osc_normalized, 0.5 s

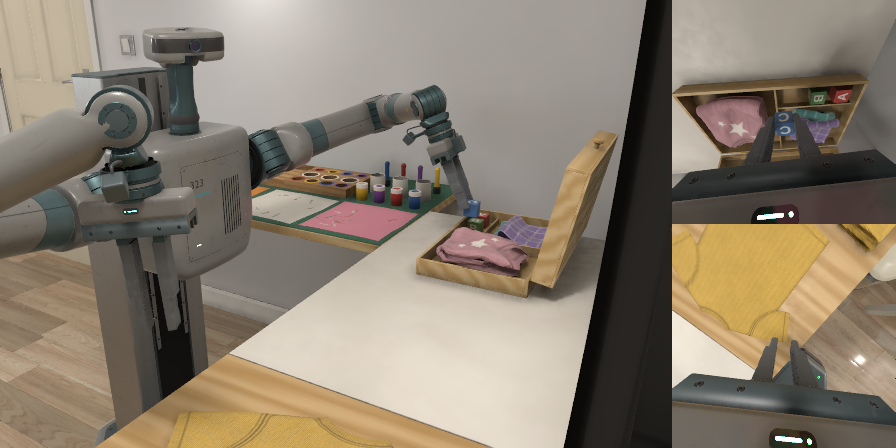R 433 -443 183, 9 0 -100, -86 -50 -8, 24. L 530 446 113, 41 4 -91, -10 99 -1, 33. Base. Camera 980 -897 549, -49 80 -33, 85 52 -1

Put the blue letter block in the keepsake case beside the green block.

[0.000, 0.000, 0.000, 0.000, 0.000, 0.000, 0.63, -0.006, 0.131, -0.180, -0.007, 0.002, -0.098, 0.64, 0.000, 0.000, 0.000]
